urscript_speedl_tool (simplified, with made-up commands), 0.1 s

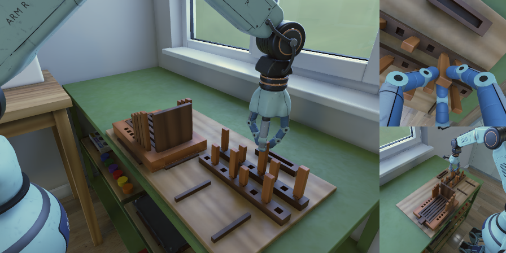R 180 338 529, 0 100 1, 58 1 -81, 14, tips 0 -15 145, 13 7 146, -13 7 146. Base. Camera 466, -1 47 88, 100 2 0

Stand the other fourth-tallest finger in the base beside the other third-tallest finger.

speedl(in_tool([0.020, -0.026, -0.079, 0.00, 0.00, 0.00]), a=5)
rq_move(255)
set_thumb([0.000, -0.003, 0.012])
set_index([0.000, 0.000, 0.000])
set_middle([0.000, 0.000, 0.000])
set_base([0.000, 0.000, 0.00])
